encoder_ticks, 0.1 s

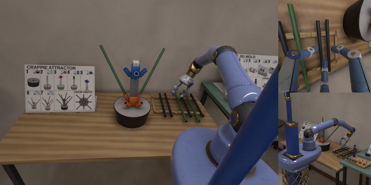R joints 18 69 3 53 23 75 -75, 624 -53 132, -12 48 -87, 67 69 28, 38, tips 0 -27 147, 23 14 147, -23 14 147. Torso joints 568. Base. Camera -218 419 704, 82 -20 -53, -19 -98 8
2249,2835,2085,2657,2310,2897,1194,38,0,-27,147,23,14,147,-23,14,147,568,0,0,2048

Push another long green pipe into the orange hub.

2211,2830,2055,2660,2233,2832,1116,39,0,-28,146,24,13,147,-23,14,147,568,0,0,2048
